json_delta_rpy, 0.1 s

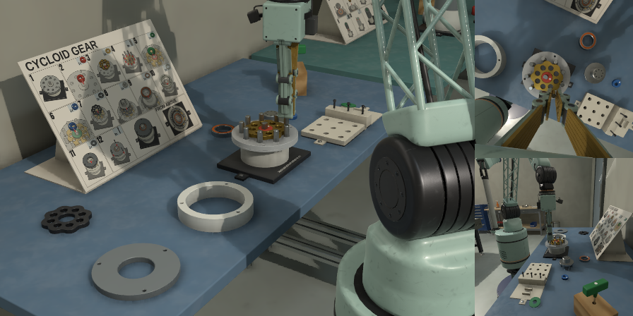R -170 -556 129, 0 1 -100, -81 -59 0, 10. Base. Camera 691 471 653, -52 -74 -44, -81 58 -2

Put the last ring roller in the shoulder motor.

{"arm": {"position": {"x": 0.3, "y": 0.0, "z": -5.7}, "grip": 0.00}}
